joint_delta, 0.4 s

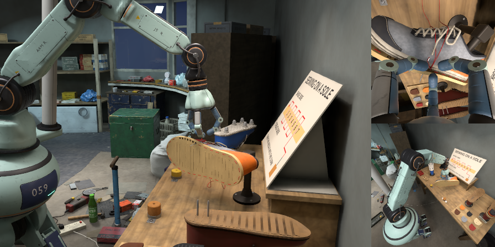R joints -24 31 86 -8 49 51, 533 226 220, 14 1 -99, 92 -38 12, 21, tips 0 -18 132, 16 9 133, -16 9 132. Torso joints 278. Base. Camera 875 -725 505, -38 89 -23, 92 39 0

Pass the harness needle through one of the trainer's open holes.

R542433632527371444493t500503499i496498499m503498499 B500500500
